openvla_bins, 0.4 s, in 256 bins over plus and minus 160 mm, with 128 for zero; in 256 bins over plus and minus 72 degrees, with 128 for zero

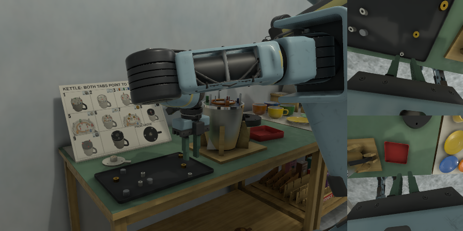R 469 -196 1226, 1 97 22, 71 -17 69, 16. L 55 123 857, 1 97 22, 82 -14 56, 29. Base. Camera 395, 0 -97 -23

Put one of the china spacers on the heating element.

128 128 128 128 128 128 37 127 136 128 129 127 128 67 128 128 128
